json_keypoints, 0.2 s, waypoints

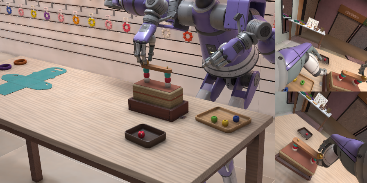R 540 8 205, 0 -1 -100, 100 6 0, 29, tips 15 25 124, 24 69 125, 6 69 125, -10 41 66. L 512 260 226, 30 -76 -57, -93 -37 0, 22, tips 15 -21 124, 15 -73 125, 6 -43 74, -10 -40 66. Base. Camera 1856 1077 736, -71 -60 -36, -63 77 -5
{"right": {"points": [539.1, 8.8, 324.6, 515.0, 6.7, 204.5, 564.1, 9.8, 204.7], "thumb": [14.7, 25.0, 123.9], "index": [24.0, 69.0, 125.3], "middle": [6.2, 69.4, 125.4], "ring": [-10.3, 40.7, 65.7]}, "left": {"points": [475.9, 352.1, 294.4, 492.8, 252.7, 226.2, 531.6, 268.1, 226.1], "thumb": [15.0, -21.4, 124.1], "index": [15.2, -72.8, 125.5], "middle": [6.4, -43.5, 74.0], "ring": [-9.9, -40.2, 65.8]}, "base": [0.0, 0.0, 0.000]}

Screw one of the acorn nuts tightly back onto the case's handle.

{"right": {"points": [539.6, 7.1, 323.4, 523.2, -0.8, 203.4, 556.5, 15.2, 203.5], "thumb": [14.7, 30.1, 124.8], "index": [24.0, 64.0, 125.3], "middle": [6.2, 63.5, 125.3], "ring": [-10.3, 40.7, 65.8]}, "left": {"points": [476.1, 352.2, 294.4, 493.0, 252.8, 226.1, 531.7, 268.2, 226.0], "thumb": [15.3, -21.5, 124.1], "index": [15.2, -72.0, 125.4], "middle": [6.4, -43.6, 74.2], "ring": [-9.9, -40.0, 65.4]}, "base": [0.0, 0.1, 0.000]}
